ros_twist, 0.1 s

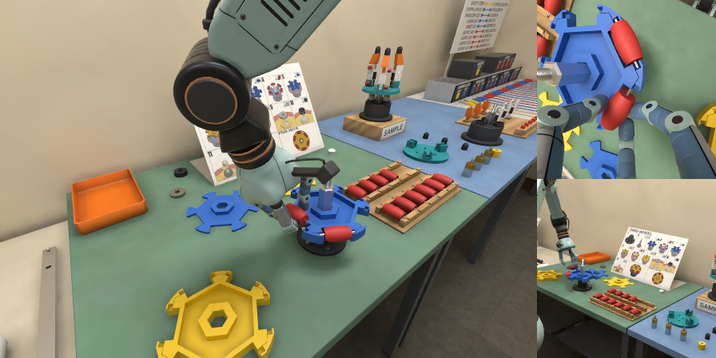R 404 87 97, -6 -42 -91, 14 90 -42, 21, tips 0 -30 148, 10 6 147, -11 6 148. Base. Camera 183 350 376, 62 -60 -51, -71 -71 -2

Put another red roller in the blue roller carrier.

twist: {linear: {x: -0.001, y: 0.005, z: -0.035}, angular: {x: -0.04, y: -0.05, z: 0.06}}
gripper: {position: 0.006}
thumb: {thumb_x: 0.000, thumb_y: 0.000, thumb_z: 0.000}
index: {index_x: 0.000, index_y: 0.000, index_z: 0.000}
middle: {middle_x: 0.000, middle_y: 0.000, middle_z: 0.000}
cmd_vel: {linear: {x: 0.000, y: 0.000}, angular: {z: 0.00}}
